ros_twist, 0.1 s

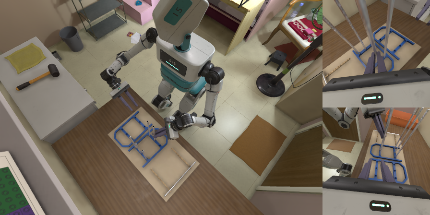R 464 -51 173, 3 81 -59, 100 -4 0, 34. L 504 178 145, 53 -43 -73, -63 -78 0, 8. Base. Camera 697 390 1162, -32 -28 -91, -67 75 1

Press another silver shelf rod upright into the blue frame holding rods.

right_twist: {linear: {x: 0.000, y: 0.000, z: 0.000}, angular: {x: 0.00, y: 0.00, z: 0.00}}
right_gripper: {position: 0.034}
left_twist: {linear: {x: 0.005, y: 0.007, z: -0.039}, angular: {x: 0.00, y: 0.00, z: 0.00}}
left_gripper: {position: 0.000}
cmd_vel: {linear: {x: 0.000, y: 0.000}, angular: {z: 0.00}}
